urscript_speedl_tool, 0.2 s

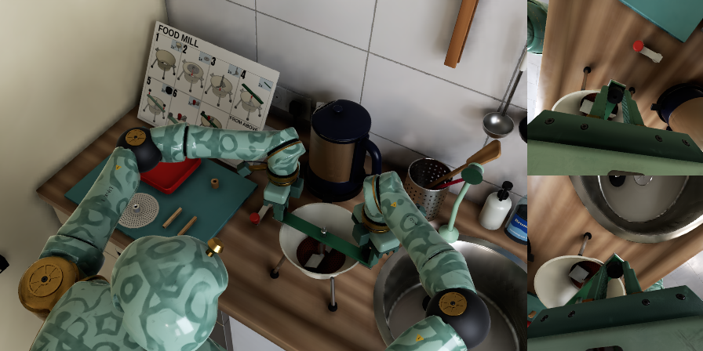R 216 1036 661, -1 100 0, 40 0 -92, 26. L 28 1036 784, -1 100 0, 35 0 94, 25. Base. Camera 1186, -1 76 65, 100 1 0

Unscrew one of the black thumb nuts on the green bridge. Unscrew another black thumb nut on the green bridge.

speedl(in_tool([0.000, 0.000, 0.000, 0.00, -0.01, -1.61]), a=5) # right
rq_move(255) # right
speedl(in_tool([-0.002, 0.000, 0.002, 0.00, 0.00, -1.61]), a=5) # left
rq_move(255) # left
set_base([0.000, 0.000, 0.00])
